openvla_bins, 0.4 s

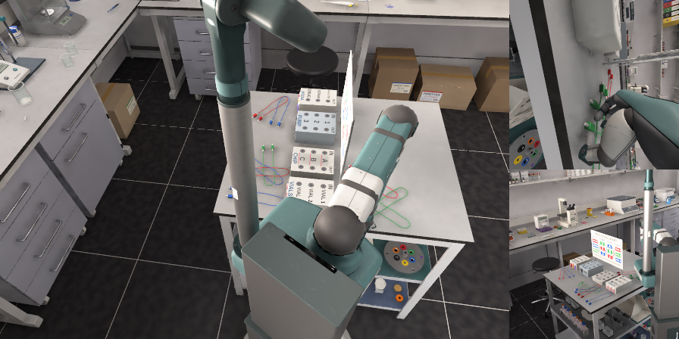R 443 183 1353, 64 45 62, -9 -76 64, 16, tips 17 25 106, 17 68 108, 6 44 74. Base. Camera 1173, -5 -65 -76

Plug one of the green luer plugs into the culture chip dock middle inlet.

125 131 129 127 127 126 41 128 128 128 128 128 128 128 128 128 128 128 128
